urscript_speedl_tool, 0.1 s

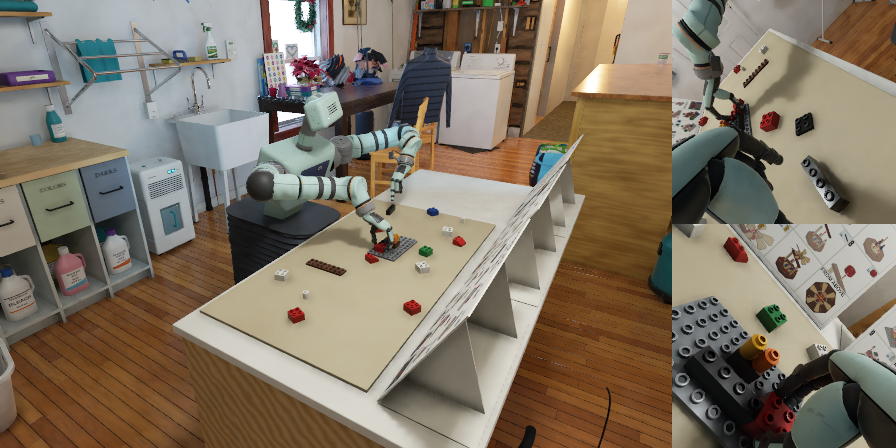R 130 626 1200, -1 100 -2, 81 -1 -59, 25, tips 13 19 104, 20 57 105, 6 57 105. L 221 583 1542, 0 100 -1, 46 1 89, 55, tips 13 7 104, 13 -85 105, 5 -37 62. Base. Camera 1459, -1 41 91, 100 2 0

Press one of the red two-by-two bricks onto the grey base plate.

speedl(in_tool([-0.007, 0.001, -0.051, 0.00, 0.00, 0.00]), a=5) # right
rq_move(222) # right
set_thumb([-0.030, -0.153, 0.079]) # right
set_index([0.005, 0.086, 0.039]) # right
set_middle([0.010, 0.067, 0.030]) # right
speedl(in_tool([-0.003, 0.000, 0.002, 0.00, 0.00, 0.00]), a=5) # left
rq_move(82) # left
set_thumb([0.000, 0.000, 0.000]) # left
set_index([0.000, 0.000, 0.000]) # left
set_middle([0.000, 0.000, 0.000]) # left
set_base([0.000, 0.000, 0.00])
